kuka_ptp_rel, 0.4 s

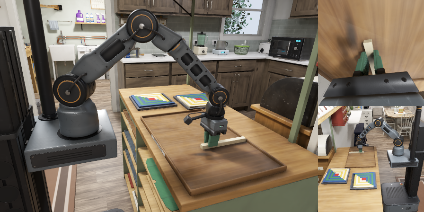R joints 21 42 94 0 44 -20, 540 -179 35, -1 0 -100, 2 100 0, 17. Torso joints 511. Base. Camera 103 -757 435, 33 88 -35, 94 -35 2

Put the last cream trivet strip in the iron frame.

PTP_REL {A1 -4.93, A2 -4.87, A3 2.40, A4 0.15, A5 2.50, A6 -2.82}
GRIP(0.0)
